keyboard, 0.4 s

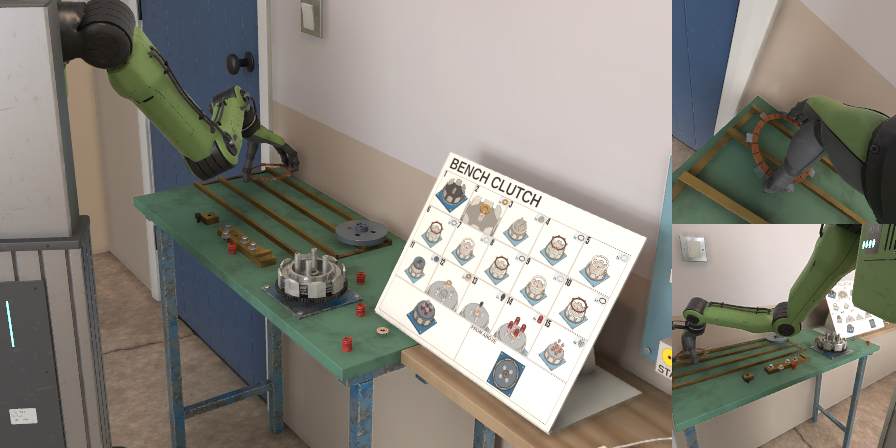R -165 814 2202, -1 100 1, 79 0 62, 96, tips 15 -8 124, 22 115 119, 3 112 122, -13 117 116. Base. Camera 844, 0 40 92, 100 -1 0

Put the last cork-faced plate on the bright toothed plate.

> r7 e1 x5
